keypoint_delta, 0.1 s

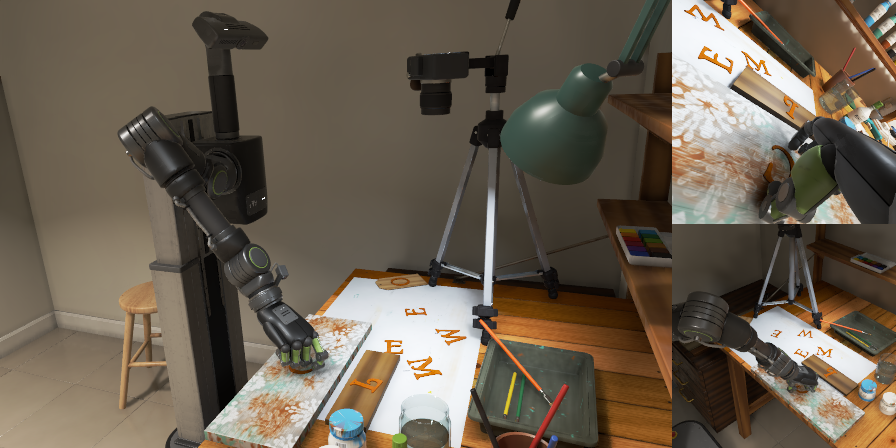R -90 528 835, -1 100 0, 78 1 -63, 32, tips 19 18 99, 19 82 98, 6 50 63, -12 47 57, -25 45 53. Camera 1310, -1 29 96, 100 5 0

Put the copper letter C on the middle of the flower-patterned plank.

R500499501497499503504500498t500500499i500500500m500500505r500500503l500499504
